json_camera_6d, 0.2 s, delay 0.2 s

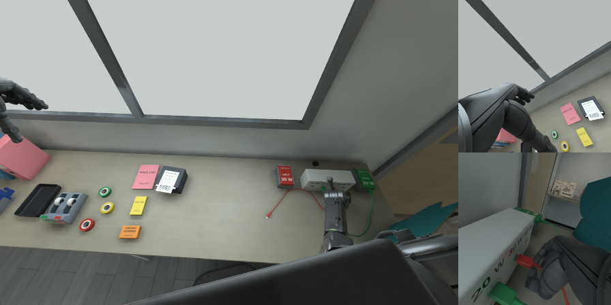R 513 206 830, 3 19 98, 100 5 -4, 0, tips 14 29 89, 16 47 90, 6 37 60, -8 34 54, -18 34 48. L -404 -66 345, 0 62 79, 21 77 -60, 81, tips 13 10 103, 18 -89 104, 3 -90 105, -11 -90 102, -24 -88 86. Base. Head -12 52. Camera 820, 0 -62 -79
{"right": {"position": [0.513, 0.206, 0.830], "rotation": [0.059, -0.981, 0.187, 0.998, 0.053, -0.038], "gripper": 0.000, "thumb": [0.014, 0.029, 0.089], "index": [0.016, 0.047, 0.090], "middle": [0.006, 0.037, 0.060], "ring": [-0.008, 0.034, 0.054], "little": [-0.018, 0.034, 0.048]}, "left": {"position": [-0.404, -0.066, 0.345], "rotation": [0.978, -0.163, 0.126, 0.206, 0.771, -0.603], "gripper": 0.081, "thumb": [0.013, 0.010, 0.103], "index": [0.018, -0.089, 0.104], "middle": [0.003, -0.090, 0.105], "ring": [-0.011, -0.090, 0.102], "little": [-0.024, -0.088, 0.086]}, "base": [0.000, 0.000, 0.000], "head": [-0.208, 0.908]}

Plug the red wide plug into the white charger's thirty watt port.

{"right": {"position": [0.512, 0.195, 0.837], "rotation": [0.055, -0.981, 0.184, 0.998, 0.048, -0.038], "gripper": 0.000, "thumb": [0.019, 0.055, 0.070], "index": [0.022, 0.023, 0.070], "middle": [0.006, 0.037, 0.056], "ring": [-0.008, 0.034, 0.051], "little": [-0.017, 0.033, 0.045]}, "left": {"position": [-0.404, -0.066, 0.345], "rotation": [0.978, -0.163, 0.126, 0.206, 0.770, -0.604], "gripper": 0.081, "thumb": [0.013, 0.010, 0.103], "index": [0.018, -0.089, 0.104], "middle": [0.003, -0.090, 0.105], "ring": [-0.011, -0.090, 0.102], "little": [-0.024, -0.088, 0.086]}, "base": [0.000, 0.000, 0.000], "head": [-0.210, 0.909]}
